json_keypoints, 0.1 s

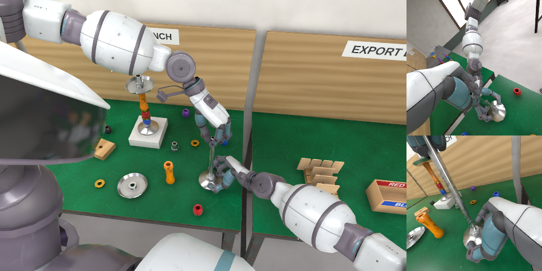R 606 -21 21, -28 72 -64, 93 36 0, 38, tips 22 18 142, 22 98 144, 9 54 93. L 604 -20 233, 2 0 -100, 11 99 0, 1, tips 22 -47 153, 34 -66 154, 8 -70 154. Base. Camera 56 -215 865, 64 26 -73, 39 -92 1
{"right": {"points": [639.8, -106.9, 97.9, 579.4, -31.3, 21.2, 633.1, -10.6, 21.0], "thumb": [22.4, 18.5, 142.3], "index": [22.4, 98.4, 144.1], "middle": [8.7, 54.4, 93.2]}, "left": {"points": [601.9, -19.9, 352.8, 605.2, -10.0, 232.8, 602.9, -30.5, 232.8], "thumb": [21.9, -46.8, 153.0], "index": [33.7, -65.7, 153.8], "middle": [8.2, -69.9, 153.9]}, "base": [0.0, 0.0, 0.000]}

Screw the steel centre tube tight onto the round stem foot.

{"right": {"points": [638.6, -106.2, 89.1, 578.4, -30.7, 12.7, 630.0, -10.6, 12.0], "thumb": [17.5, 20.4, 142.4], "index": [20.5, 98.3, 144.2], "middle": [8.7, 54.3, 93.6]}, "left": {"points": [604.9, -21.3, 351.8, 610.5, -12.2, 231.9, 601.4, -30.1, 231.8], "thumb": [19.0, -57.6, 149.1], "index": [32.7, -64.4, 153.6], "middle": [8.8, -66.6, 151.6]}, "base": [-0.1, 0.0, 0.000]}
